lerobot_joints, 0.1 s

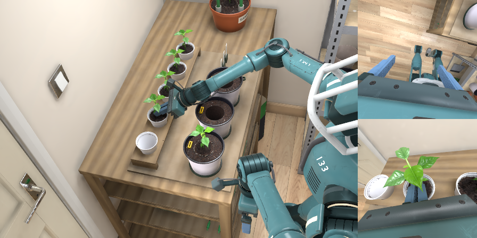R joints 83 41 -100 77 -138 27 56, 708 -222 953, 82 20 -54, 23 -97 0, 5. L joints 163 43 -133 132 -43 75 -118, 279 178 1125, 0 0 -100, -1 -100 0, 110. Torso joints 402. Base. Camera 227 649 2111, 26 -57 -78, -95 -29 -11
{"right_j1.pos": 83.3, "right_j2.pos": 41.5, "right_j3.pos": -100.1, "right_j4.pos": 77.3, "right_j5.pos": -137.7, "right_j6.pos": 27.1, "right_j7.pos": 55.7, "right_grip.pos": 4, "left_j1.pos": 162.8, "left_j2.pos": 43.4, "left_j3.pos": -132.9, "left_j4.pos": 132.5, "left_j5.pos": -43.4, "left_j6.pos": 74.9, "left_j7.pos": -117.9, "left_grip.pos": 100, "t1.pos": 402.3, "forward.pos": 0.0, "left.pos": 0.0, "turn_left.pos": 0.0}

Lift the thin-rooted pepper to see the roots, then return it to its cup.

{"right_j1.pos": 83.2, "right_j2.pos": 41.5, "right_j3.pos": -100.1, "right_j4.pos": 77.3, "right_j5.pos": -137.9, "right_j6.pos": 27.0, "right_j7.pos": 55.8, "right_grip.pos": 16, "left_j1.pos": 162.8, "left_j2.pos": 43.4, "left_j3.pos": -132.9, "left_j4.pos": 132.5, "left_j5.pos": -43.4, "left_j6.pos": 74.9, "left_j7.pos": -117.9, "left_grip.pos": 100, "t1.pos": 402.2, "forward.pos": 0.1, "left.pos": 0.1, "turn_left.pos": 0.0}
